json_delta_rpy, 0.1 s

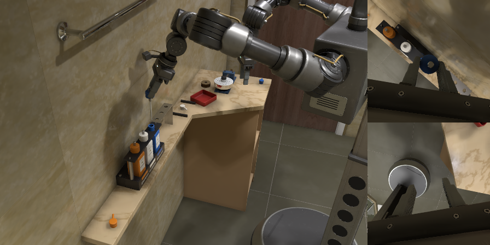R 466 -27 1013, 0 0 -100, 69 -72 0, 52. L 612 441 1101, 32 34 -88, 74 -68 0, 33. Base. Camera -191 1318 1743, 50 -67 -55, -80 -60 0

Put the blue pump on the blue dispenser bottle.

{"left": {"grip": 0.22}}
